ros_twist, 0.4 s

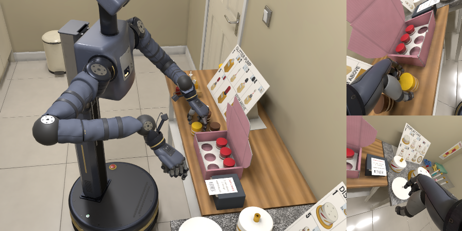R 441 -420 202, 5 -2 -100, 96 -26 5, 38, tips 15 10 124, 14 83 125, 7 44 74, -10 40 66, -21 39 60. L 452 44 56, -2 -3 -100, -93 38 0, 44, tips 15 -6 125, 15 -87 125, 6 -44 74, -10 -40 66, -21 -39 59. Base. Camera 610 -1308 1187, -16 77 -62, 97 23 4

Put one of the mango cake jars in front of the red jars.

right_twist: {linear: {x: 0.000, y: 0.000, z: 0.000}, angular: {x: 0.00, y: 0.00, z: 0.00}}
right_gripper: {position: 0.038}
right_thumb: {thumb_x: 0.000, thumb_y: 0.000, thumb_z: 0.000}
right_index: {index_x: 0.000, index_y: 0.000, index_z: 0.000}
right_middle: {middle_x: 0.000, middle_y: 0.000, middle_z: 0.000}
right_ring: {ring_x: 0.000, ring_y: 0.000, ring_z: 0.000}
right_little: {little_x: 0.000, little_y: 0.000, little_z: 0.000}
left_twist: {linear: {x: 0.000, y: -0.001, z: -0.002}, angular: {x: 0.00, y: 0.00, z: 0.00}}
left_gripper: {position: 0.027}
left_thumb: {thumb_x: 0.000, thumb_y: -0.027, thumb_z: 0.000}
left_index: {index_x: 0.000, index_y: 0.030, index_z: 0.000}
left_middle: {middle_x: 0.000, middle_y: 0.000, middle_z: 0.000}
left_ring: {ring_x: 0.000, ring_y: 0.000, ring_z: 0.000}
left_little: {little_x: 0.000, little_y: 0.000, little_z: 0.000}
cmd_vel: {linear: {x: 0.000, y: 0.000}, angular: {z: 0.000}}
